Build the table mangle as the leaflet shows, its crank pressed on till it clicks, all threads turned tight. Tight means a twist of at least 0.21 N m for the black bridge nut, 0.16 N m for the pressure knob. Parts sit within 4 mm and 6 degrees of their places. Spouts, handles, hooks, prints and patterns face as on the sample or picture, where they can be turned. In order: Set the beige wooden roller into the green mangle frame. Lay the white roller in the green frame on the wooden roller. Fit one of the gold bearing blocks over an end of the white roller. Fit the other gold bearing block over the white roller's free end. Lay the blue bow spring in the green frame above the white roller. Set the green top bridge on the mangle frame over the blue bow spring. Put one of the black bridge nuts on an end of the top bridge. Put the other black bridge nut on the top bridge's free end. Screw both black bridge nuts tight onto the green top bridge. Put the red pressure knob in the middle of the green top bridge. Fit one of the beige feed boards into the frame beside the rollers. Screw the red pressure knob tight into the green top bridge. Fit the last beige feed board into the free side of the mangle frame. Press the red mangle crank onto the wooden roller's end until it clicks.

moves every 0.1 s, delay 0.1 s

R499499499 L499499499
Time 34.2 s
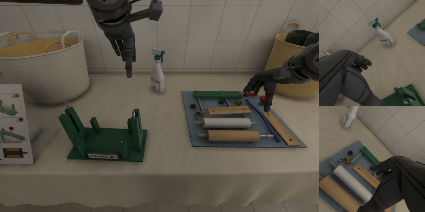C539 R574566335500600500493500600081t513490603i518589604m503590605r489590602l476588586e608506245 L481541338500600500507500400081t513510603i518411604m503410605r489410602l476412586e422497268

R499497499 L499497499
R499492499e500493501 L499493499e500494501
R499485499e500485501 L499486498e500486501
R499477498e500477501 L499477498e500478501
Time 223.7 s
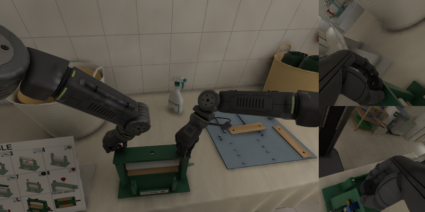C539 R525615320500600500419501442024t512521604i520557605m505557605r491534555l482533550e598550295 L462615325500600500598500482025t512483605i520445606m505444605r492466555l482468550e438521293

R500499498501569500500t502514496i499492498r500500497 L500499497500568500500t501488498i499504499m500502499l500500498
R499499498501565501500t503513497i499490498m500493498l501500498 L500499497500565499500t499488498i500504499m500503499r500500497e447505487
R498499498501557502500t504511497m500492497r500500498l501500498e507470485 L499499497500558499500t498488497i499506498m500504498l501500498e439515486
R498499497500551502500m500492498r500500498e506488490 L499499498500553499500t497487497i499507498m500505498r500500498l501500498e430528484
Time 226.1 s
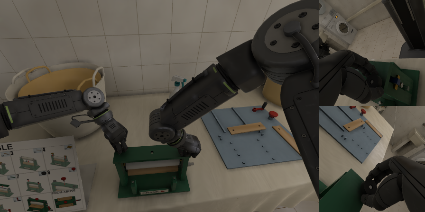C539 R525616321500600501599500516021t512522604i520557605m505555605r492536547l482535543e550518301 L462615325500600500420500560021t514477604i520445605m505443605r492465547l482465543e399554287

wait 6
R500500500500500500500
hold
hold
hold
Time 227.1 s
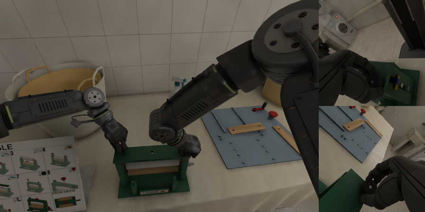C539 R525616321500600501599500515021t512522604i520557605m505556605r492536547l482535543e550518301 L462615325500600500420500560021t514477604i520445605m505443605r492465547l482465543e399554287

hold
R500499500t503507498i499495499m500497499 Lt499495499i499505499m500504499r500499500
R500499500499499500500t500501500i500499500m500499500 L500499501500499500500t499500500i500501500m500501500r500500499
Rt500499500i500501500m500501500 L501499500t500501500i500499500m500499500r500501500
R500499500499495500500t500499500i500502500m500502500 L501499500500495500500t500501500i500499500m500498500r500501500
R500499500500476500500t501498500i500502500m500502500 L501500500500476500500t500502500i500498500m500498500
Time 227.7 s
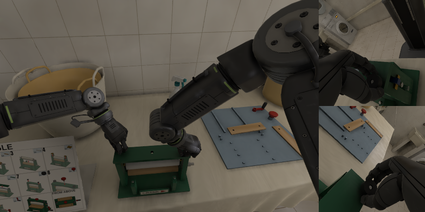C539 R525616321500600501599500516024t511521605i520558605m505557606r492536547l482535543e551518301 L462615325500600500420500560024t514479605i521443606m505441605r492465547l482465543e399554287

R500499499500454499500t501497500i500503500m500503500 L500500499500454500500t500503500i500498500m500497500e474492475
R500499498500438499500t501494500i500505500m500506500r500499503l500499503e524491494 L500499498500437500500t499506500i499493500m500495500r500500503l500500502
R500499497500432499500i500503500 L500498498500431500500i499494499l500501503
R500499497500435500500t501497500i500502500m501503500r500498506l501499505e545500497 L501498498500435499500t499503500i499495499m500498500r500501506l500502505
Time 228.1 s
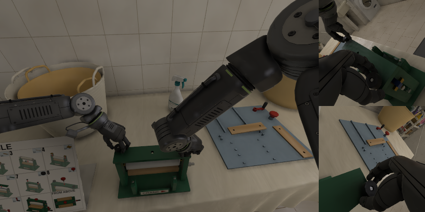C539 R525615321500600500579500562033t512516605i520562605m505562606r492535548l482534544e554515298 L462615325498600500401498514033t514483605i520437606m505437605r492466549l482465544e393551280

R501500498500441500500r500499503l500499502e557511498 L503499499501441499500t499501500i500499500e491470482
R501500498500446500500l500500501e568524497 L503499498501447499500i500501500m500501500l500500502e497474489
R501500499500449501500r500500502l500500501e576533493 L503498497500449498500i500502500r500500502l501500501e496493492
R501500499500449501500e577538487 L503498497500449498500l501500501e493516495
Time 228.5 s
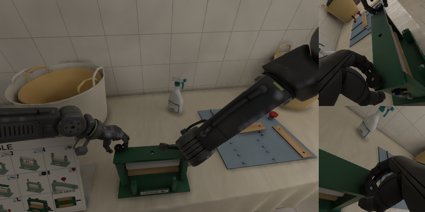C539 R525615320500600500522500598037t513514605i520563605m506564606r492534552l482533547e571517298 L461616325498600500414498449037t513485605i520436605m505436605r492467554l482467548e388542273

R501500499500446500500t500501500e578542479 L502498499501446499500
R501500499501440500500r500500502l501499502e575543471 L500498502502438500500r500500501l500500501
R502500500501436500500e562538469 L500498503502434500500l500500501
R503500500501438501500l500500501e542523474 L501497503503436499500e529501532
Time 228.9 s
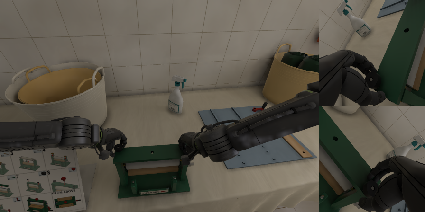C539 R525616320501600499460502592036t513515605i520563605m506564606r492534555l482533549e595530292 L462616324499600498461497408036t513485605i520436605m505437605r492467555l482467549e387547273

R502500500500442502500l500500501e514496485 L501497501503441500500e538485537
R501499501500449502500e495480495 L500498500502448501500e544474536
R500498503501457502500e495491501 L499499500501455501500e546469531
R499498504502462502500e506518502 L499500500500460501500e548464525
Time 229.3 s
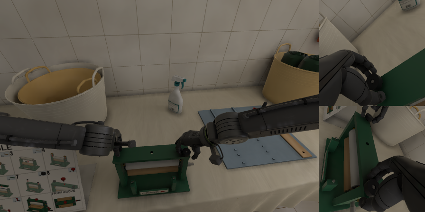C539 R525616319502600499412502548036t513515605i520564605m505563605r492534555l482533550e604532286 L462615325501600500525499403036t513485605i520436605m505437605r492467555l482467550e397545284

R499498502501464502500e514540502 L499499500500463501500e550462520
R500499499500458501500e512551505 L500499499500458501500e556460518
R501498498500447501500 L499498499500447501500e565461516
R500498498500437501500 L499498499500437501500e570465513
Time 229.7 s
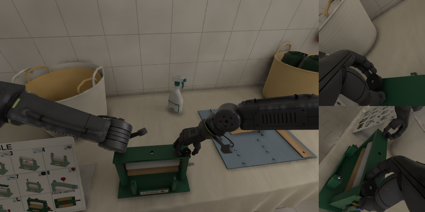C539 R525616320501600500400501506036t513515605i520564605m506564606r492534555l482533550e606540286 L462616325501600500565499424036t513485605i520436605m505437605r492467555l482467550e412533291

R499498499500430501500 L499498500500430501500e568475510
R497498499499438502500 L500498500500438501500e555484506
R497498498499459501500 L500498499500459501500
R498499498 L500498499500480500500
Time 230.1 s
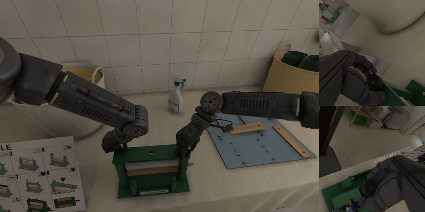C539 R525615320500600500421500438036t513515605i520564605m506564606r492534555l482533550e599550294 L461616325500600500599500486036t513485605i520436605m505437605r492467555l482467550e433523294

R499499498500493500500 L500499498
hold
hold
hold
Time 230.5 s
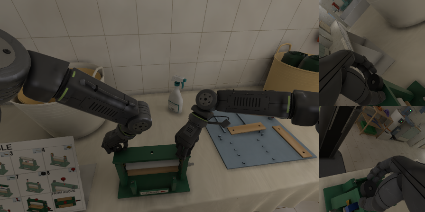C539 R525615320500600500428500430036t513515605i520564605m506564606r492534555l482533550e597551297 L462615325500600500600500497036t513485605i520436605m505437605r492467555l482467550e437523295

hold
hold
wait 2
Rt500505500i500495500m500494500 Lt500495500i500504500m500505500e504498500
R500500499501501500500 L499499499500501500500
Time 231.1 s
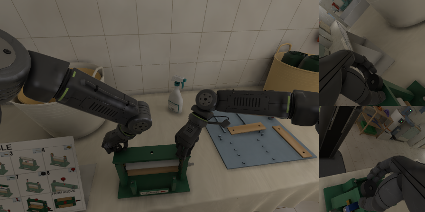C539 R525615320500600500428500430035t513515605i520563605m506563606r492534555l482532550e596551297 L462615325500600500600500497036t513485605i520436605m505437605r492467555l482467550e437523295

Rt500505500i500495500m500494500 Lt500495500i500504500m500505500e508494498
R500499498500502500500t500505500i500495500m500494500 L499499498500502500500t500496500i500504500m500505500
R499499498500502500500t500499500i500495500m500496500 Lt500501500i500504500m500505500e507495498
R499499499500506500500i500495500m500499499 L499499499500506500500i500504500m500501500
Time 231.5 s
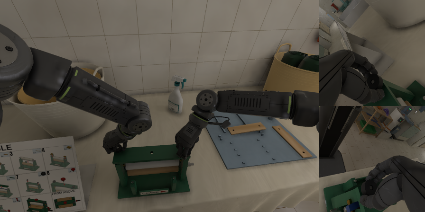C539 R525615320500600500427500431025t512520605i520557606m506557606r492534555l482533550e597551296 L462615325500600500600500495026t513481605i520442605m505443606r492467555l482467550e439521294

R499500499500524499500t501506498i499499499m500496498e512493490 L499500499500524500500i500504500
R500500499500546499500t501513497i499497499m499494498r500500498l500500498 L500500499500546500500i500505500e482493493
R500499499501561500500t501514497 L500500498500561500500t500494499i500501500m500503499e464497492
R500499499501567501500i499494499m500493498r500500497l501500498e528484471 L500499498500567500500t500488498i499503499m500506498r500499498l500500499e452502490
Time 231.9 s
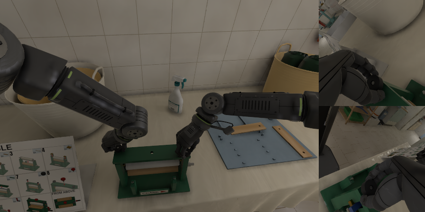C539 R525616320501600500410501457023t512521604i520556605m505557606r492534554l482533549e600549293 L461615325500600500594500465026t513483605i520445606m505443606r492467555l482467550e438519292

R499499499501564501500t501513497i499493498m500491497l501501498e520482476 L500499498500564500500t501484496i499506498m500508497r500500497l500500498e446507488
R499499499500559502500t501514496i499491497m500490496r500500498e514489482 L500500498500559499500t499485496i499508497l501500498e439516486
R499499498500555502500r500500498l500500498e512505487 L500500498500556499500i499509497m500509497r500500498l501500498e431527482
R499500498500557502500i498492498r499500498l500500498e511521493 L500500499500558499500r500500498l501499498e424540476
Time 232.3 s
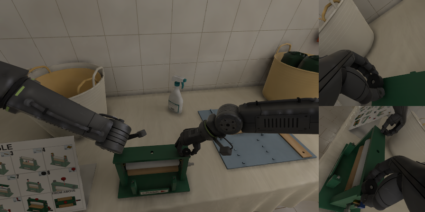C539 R525616321502600500404502527022t512522604i521556605m506557606r492534552l483533547e608543285 L462616325500600499547499412022t515479604i520445605m505445605r492467553l482467548e422520289

R499499498501562501500r499500498 L500499498501562499500r500500498l500500498e423547468
R500498500502567501500 L499499498501566499500e428549462
R500498500503570501500t504513497m499490497r500501498l500500498 L498500497501568499500r500500498l500500498e442544462
R500498500503566501500e464502535 L498500498501564499500e461529470
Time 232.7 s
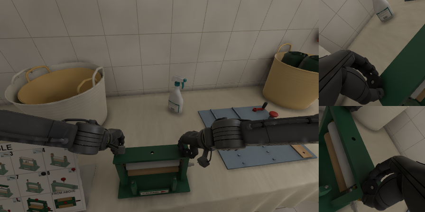C539 R525616320501600498443502582022t511522604i520556605m506557605r491534550l482533545e610549284 L462616325499600498479498402021t514479604i520445605m505445605r492467551l482467546e398533280

R500498500502558501500e454486537 L499500498501557499500
R499499499501552500500e443463536 L499499499501551498500r500499498l500499499e495500493
R500499499501549499500t502514496r500501499l500501500e431443531 L498499500501548498500
R501499499501550498500e423437523 L498499500501548498500
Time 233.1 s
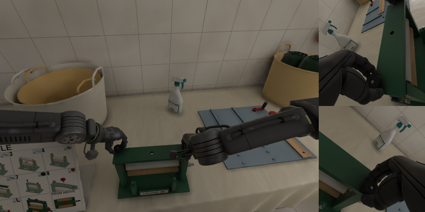C539 R524616320498600499506501600022t512522604i520556605m505557605r492535548l482533543e597546295 L462616324498600499423498436021t513478604i520445605m505444605r492466548l482466544e389538273

R501498499501551498500e422444515 L498500499500550498500
R501498499501558498500e421452508 L499500499499557498500r499499499l500499499
R501499499500564498500e420458501 L499499499499564498500
R501499499500570498500e423465495 L500499499499570498500
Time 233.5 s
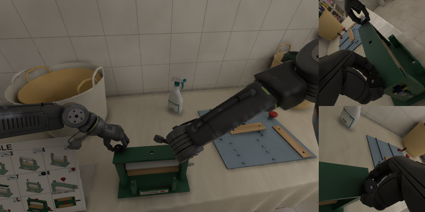C539 R525616320499600500562501579022t513522604i520556605m505556605r492536548l482534543e573528302 L462616325498600500401498490021t514478604i521444605m505444606r492465547l482465543e388546275

R500498499500570499500t500514496r500501499l500501499e439479494 L499499499499569498500
R499498498501552500500 L500499499499552498500t498489497m500512496r500499500
R499498498501529500500 L500499499499530499500
hold
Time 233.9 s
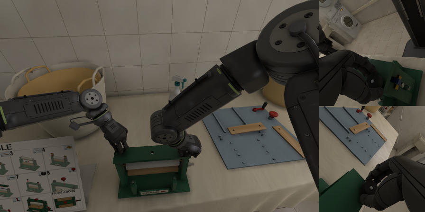C539 R525616320500600500598500520022t513521604i520556605m505556606r492537547l482535543e552518300 L462616325500600501417500556021t514478604i521444605m506444606r491464547l482465543e397553285

Rt500510498i500495499m500494498e496499500
Rt500511498
Rt500513497i499494498m500493497
Rt500514497i498493498m500492497
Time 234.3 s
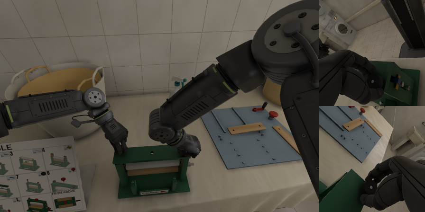C539 R525616320500600501599500514022t513521604i521556606m505556606r492537547l482535542e550518300 L462616325500600501421500561022t514479604i521445605m506444606r491464547l482465543e399554286

Rt500514496i498492498m500491497
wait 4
L500499499500500500500
hold
hold
hold
Rt499513497 Li499507498m499510496
Rt499506499i500496499m500496499 L499499499499499500500t499494499i499504499m500505498
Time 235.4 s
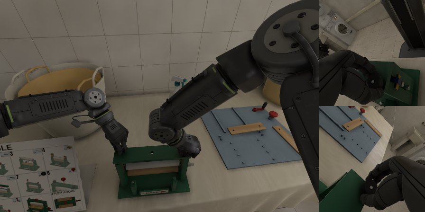C539 R525616320500600501599500514022t513522604i520556606m505557606r492537547l482535542e550518300 L462616325500600501421500562022t514479604i521445605m506445606r491464547l482465543e399554287

Rt501500500i500501500m500501500 L499499499499498500500t500501500i500499500m501500500
R500499499t500499500 Lm500499500
R500499499500495500500t500499500i499502500m500502500 L500499499499495501500t500502500i500499500m500499500
R501499499500476500500t500498500i500502500m500502500 L500500499500477501500t500502500i500498500m500498500
R501499499500454500500t500497500i500503500m500503500 L500500499500455501500t500503500i500497500m500497500e475494477
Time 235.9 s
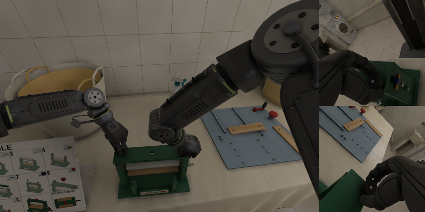C539 R525616320500600501599500516026t513520605i520558606m505559606r492537547l482535542e550518300 L462616325500600500420500560025t514480604i521443605m506442606r491464547l482465543e399554286

R501499499500438500500t500494500i500505500m500505500r500500502l500499501e524491494 L500500499500438500500t500504500i499494500m500493499r500501503l500500502
R500499498500432500500m500504499r500498505l501498504 L500499499500431500500t499503500i499494500m499494499l501502504e471480467
R500500498500436500500t500498500r500497505l500499503e543501495 L501499499500435499500i499497500m499495499r500502504l500501503e481472474
R500500498500443500500r500498505l501499505e553511498 L502499499501443498500m499498500r500501504l500501504
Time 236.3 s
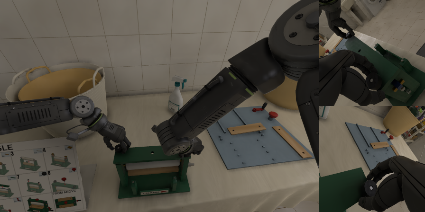C539 R526616321500600500573500568036t513515605i520563606m505563606r492536549l482534544e557515299 L462616325498600500400498505035t513484604i520437605m506436605r492465549l482465545e391550278

R501500498500449500500r500500503e564522499 L502499499501449498500m500501500r500501504l500501503e500465490
R501500499500452500500r500500502l500499503e569529496 L503499498500453499500i500499500r500500504
R501500499501454500500r500500502e570534491 L503499497500454499500m500502500r500500502l501501502
R501500499501454501500l500500501e569536484 L502499498500454499500r500500501
